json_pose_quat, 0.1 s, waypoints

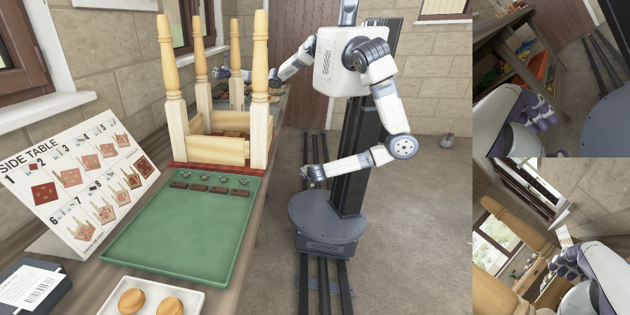R 527 -383 1043, -34 94 8, 93 33 13, 74, tips 15 2 125, 21 91 126, 4 91 126, -12 92 122, -27 93 108. L 167 90 559, -12 -31 -94, 15 93 -33, 34, tips 15 -22 124, 21 -72 126, 4 -71 125, -13 -72 122, -27 -74 109. Base. Camera 677 1096 1284, -11 -87 -47, -99 15 -3
{"right": {"position": [0.527, -0.383, 1.043], "rotation": [0.573, -0.351, -0.581, -0.459], "gripper": 0.074, "thumb": [0.015, 0.002, 0.125], "index": [0.021, 0.091, 0.126], "middle": [0.004, 0.091, 0.126], "ring": [-0.012, 0.092, 0.122], "little": [-0.027, 0.093, 0.108]}, "left": {"position": [0.167, 0.090, 0.559], "rotation": [0.047, -0.084, -0.982, 0.163], "gripper": 0.034, "thumb": [0.015, -0.022, 0.124], "index": [0.021, -0.072, 0.126], "middle": [0.004, -0.071, 0.125], "ring": [-0.013, -0.072, 0.122], "little": [-0.027, -0.074, 0.109]}, "base": [0.000, 0.000, 0.000]}

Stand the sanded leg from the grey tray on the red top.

{"right": {"position": [0.508, -0.380, 0.978], "rotation": [0.647, -0.344, -0.516, -0.444], "gripper": 0.073, "thumb": [0.015, 0.002, 0.124], "ring": [-0.012, 0.091, 0.122], "little": [-0.027, 0.094, 0.108]}, "left": {"rotation": [0.048, -0.083, -0.982, 0.162], "middle": [0.004, -0.070, 0.125], "ring": [-0.013, -0.071, 0.122], "little": [-0.027, -0.072, 0.109]}}
